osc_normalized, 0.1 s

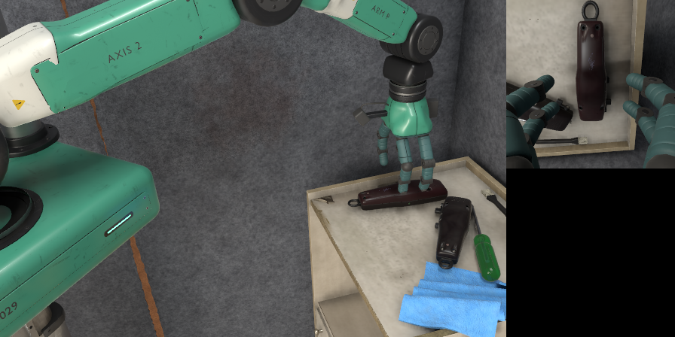R 348 587 69, 0 0 -100, -64 77 0, 80, tips 19 -48 146, 18 48 146, -18 48 146, -18 -48 146. Camera 592 -198 587, -51 69 -52, 84 54 -10

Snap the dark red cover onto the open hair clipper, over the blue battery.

[-0.015, -0.039, 0.126, 0.000, 0.000, 0.000, -0.30, 0.000, 0.000, 0.000, 0.000, 0.000, 0.000, 0.000, 0.000, 0.000, 0.000, 0.000, 0.000]
